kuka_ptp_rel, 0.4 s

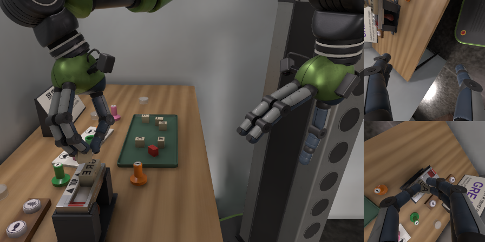R joints -27 16 72 20 -108 -13, 468 91 143, 8 56 -83, 81 45 38, 13, tips 0 -16 145, 12 12 145, -12 17 147. L joints 1 -52 129 0 -87 -1, 189 222 156, 51 0 -86, -86 0 -51, 126, tips 0 75 145, 12 -74 147, -12 -74 147. Torso joints 814. Base. Camera 476 485 370, -36 -82 -44, -92 39 2

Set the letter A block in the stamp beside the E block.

R: PTP_REL {A1 -1.18, A2 1.26, A3 -2.99, A4 10.93, A5 5.83, A6 23.69}
R: GRIP(0.4)
L: PTP_REL {A1 -0.07, A2 0.00, A3 0.00, A4 0.01, A5 -0.01, A6 0.07}
